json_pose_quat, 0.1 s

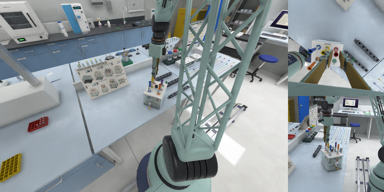R 567 -271 262, 1 -1 -100, 56 -83 1, 30. Base. Head -33 48. Camera 47 167 727, 57 -36 -74, -54 -84 0
{"arm": {"position": [0.567, -0.271, 0.262], "rotation": [0.004, 0.957, 0.291, 0.004], "gripper": 0.030}, "base": [0.000, 0.000, 0.000], "head": [-0.568, 0.835]}

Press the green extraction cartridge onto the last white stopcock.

{"arm": {"position": [0.566, -0.273, 0.283]}}
